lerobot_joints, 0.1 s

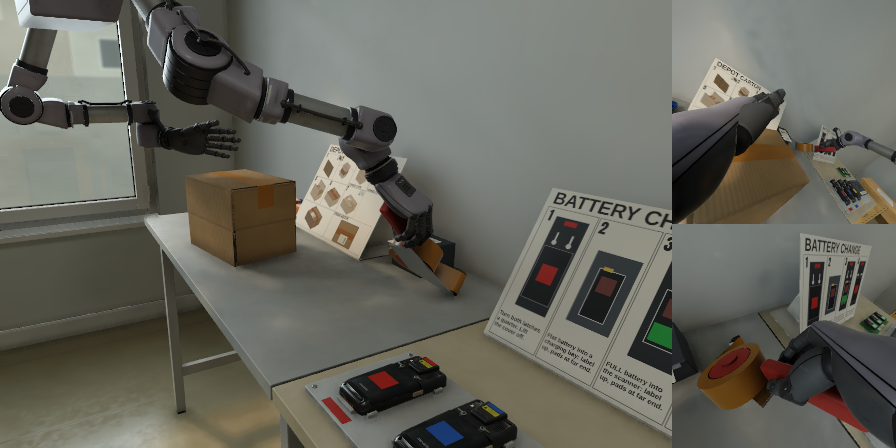R joints 4 44 62 -150 45 -121, 467 -562 157, 18 24 -95, 43 -89 -14, 17, tips 21 30 125, 22 64 126, 5 60 125, -11 53 120, -26 39 102. L joints -28 9 119 90 -56 -8, 293 59 296, -12 -97 -22, -98 15 -11, 29, tips 56 -104 74, 30 -143 97, 5 -154 102, -20 -145 97, -44 -122 85. Torso joints 695. Base. Camera -208 -1212 434, 58 77 -26, 80 -60 1
{"right_j1.pos": 4.3, "right_j2.pos": 43.9, "right_j3.pos": 62.3, "right_j4.pos": -149.5, "right_j5.pos": 44.9, "right_j6.pos": -121.2, "right_grip.pos": 18, "right_thumb_x.pos": 21.1, "right_thumb_y.pos": 29.6, "right_thumb_z.pos": 124.8, "right_index_x.pos": 21.9, "right_index_y.pos": 64.0, "right_index_z.pos": 126.0, "right_middle_x.pos": 5.0, "right_middle_y.pos": 59.9, "right_middle_z.pos": 125.1, "right_ring_x.pos": -11.3, "right_ring_y.pos": 52.7, "right_ring_z.pos": 120.4, "right_little_x.pos": -26.5, "right_little_y.pos": 38.8, "right_little_z.pos": 101.6, "left_j1.pos": -28.0, "left_j2.pos": 9.0, "left_j3.pos": 118.5, "left_j4.pos": 90.4, "left_j5.pos": -56.2, "left_j6.pos": -8.4, "left_grip.pos": 31, "left_thumb_x.pos": 55.5, "left_thumb_y.pos": -103.8, "left_thumb_z.pos": 74.0, "left_index_x.pos": 30.3, "left_index_y.pos": -142.8, "left_index_z.pos": 96.8, "left_middle_x.pos": 5.0, "left_middle_y.pos": -153.5, "left_middle_z.pos": 101.8, "left_ring_x.pos": -20.1, "left_ring_y.pos": -145.0, "left_ring_z.pos": 97.3, "left_little_x.pos": -44.3, "left_little_y.pos": -122.0, "left_little_z.pos": 85.5, "t1.pos": 695.0, "forward.pos": 0.0, "left.pos": 0.0, "turn_left.pos": 0.0}

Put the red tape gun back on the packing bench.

{"right_j1.pos": 1.3, "right_j2.pos": 43.8, "right_j3.pos": 62.0, "right_j4.pos": -148.7, "right_j5.pos": 41.7, "right_j6.pos": -120.6, "right_grip.pos": 2, "right_thumb_x.pos": 20.1, "right_thumb_y.pos": 65.3, "right_thumb_z.pos": 108.6, "right_index_x.pos": 20.0, "right_index_y.pos": 42.9, "right_index_z.pos": 118.0, "right_middle_x.pos": 5.0, "right_middle_y.pos": 51.7, "right_middle_z.pos": 121.6, "right_ring_x.pos": -11.2, "right_ring_y.pos": 55.1, "right_ring_z.pos": 121.4, "right_little_x.pos": -30.0, "right_little_y.pos": 56.0, "right_little_z.pos": 109.0, "left_j1.pos": -28.1, "left_j2.pos": 9.1, "left_j3.pos": 118.6, "left_j4.pos": 90.5, "left_j5.pos": -56.1, "left_j6.pos": -8.4, "left_grip.pos": 31, "left_thumb_x.pos": 55.5, "left_thumb_y.pos": -103.8, "left_thumb_z.pos": 74.1, "left_index_x.pos": 29.8, "left_index_y.pos": -143.1, "left_index_z.pos": 97.5, "left_middle_x.pos": 5.0, "left_middle_y.pos": -153.4, "left_middle_z.pos": 101.1, "left_ring_x.pos": -19.6, "left_ring_y.pos": -145.1, "left_ring_z.pos": 97.3, "left_little_x.pos": -44.1, "left_little_y.pos": -122.1, "left_little_z.pos": 85.3, "t1.pos": 695.0, "forward.pos": 0.0, "left.pos": 0.2, "turn_left.pos": 0.0}
